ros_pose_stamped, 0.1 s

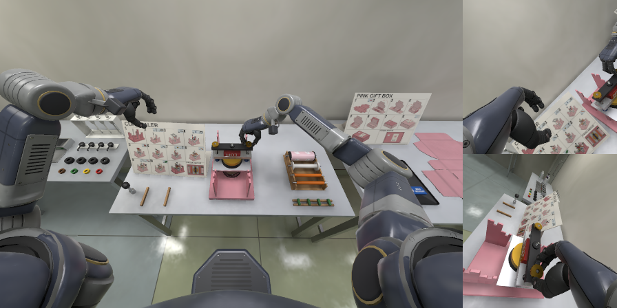R 571 -79 996, -5 1 -100, 34 94 -1, 19, tips 14 30 124, 24 65 126, 5 63 125, -9 40 62, -21 39 56. L 503 269 1194, 25 -7 -97, -93 25 -26, 42, tips 16 -18 124, 24 -75 125, 6 -76 125, -10 -40 66, -21 -39 60. Base. Head 0 52. Camera 109 0 1510, 61 0 -79, 0 -100 0
right_pose: {position: {x: 0.5710, y: -0.0793, z: 0.9956}, orientation: {x: -0.172, y: -0.985, z: -0.001, w: 0.026}}
right_gripper: {position: 0.0191}
right_thumb: {thumb_x: 0.0139, thumb_y: 0.0300, thumb_z: 0.1240}
right_index: {index_x: 0.0240, index_y: 0.0651, index_z: 0.1259}
right_middle: {middle_x: 0.0052, middle_y: 0.0633, middle_z: 0.1250}
right_ring: {ring_x: -0.0094, ring_y: 0.0399, ring_z: 0.0621}
right_little: {little_x: -0.0206, little_y: 0.0392, little_z: 0.0559}
left_pose: {position: {x: 0.5028, y: 0.2695, z: 1.1935}, orientation: {x: -0.605, y: 0.786, z: -0.105, w: 0.078}}
left_gripper: {position: 0.0423}
left_thumb: {thumb_x: 0.0156, thumb_y: -0.0181, thumb_z: 0.1243}
left_index: {index_x: 0.0238, index_y: -0.0754, index_z: 0.1251}
left_middle: {middle_x: 0.0061, middle_y: -0.0755, middle_z: 0.1248}
left_ring: {ring_x: -0.0099, ring_y: -0.0399, ring_z: 0.0661}
left_little: {little_x: -0.0215, little_y: -0.0393, little_z: 0.0596}
base: {forward: 0.0000, left: 0.0000, turn_left: 0.000}
head: {pan: 0.000, tilt: 0.908}

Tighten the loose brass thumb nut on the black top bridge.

right_pose: {position: {x: 0.5712, y: -0.0805, z: 0.9961}, orientation: {x: -0.357, y: -0.934, z: -0.006, w: 0.021}}
right_gripper: {position: 0.0041}
right_thumb: {thumb_x: 0.0196, thumb_y: 0.0632, thumb_z: 0.1101}
right_index: {index_x: 0.0210, index_y: 0.0451, index_z: 0.1189}
right_middle: {middle_x: 0.0051, middle_y: 0.0473, middle_z: 0.1180}
right_ring: {ring_x: -0.0094, ring_y: 0.0399, ring_z: 0.0591}
right_little: {little_x: -0.0202, little_y: 0.0399, little_z: 0.0545}
left_pose: {position: {x: 0.5032, y: 0.2698, z: 1.1931}, orientation: {x: -0.605, y: 0.786, z: -0.104, w: 0.078}}
left_gripper: {position: 0.0424}
left_thumb: {thumb_x: 0.0154, thumb_y: -0.0177, thumb_z: 0.1243}
left_index: {index_x: 0.0237, index_y: -0.0754, index_z: 0.1251}
left_middle: {middle_x: 0.0061, middle_y: -0.0751, middle_z: 0.1247}
left_ring: {ring_x: -0.0099, ring_y: -0.0400, ring_z: 0.0657}
left_little: {little_x: -0.0214, little_y: -0.0391, little_z: 0.0597}
base: {forward: 0.0002, left: -0.0001, turn_left: 0.000}
head: {pan: -0.003, tilt: 0.906}
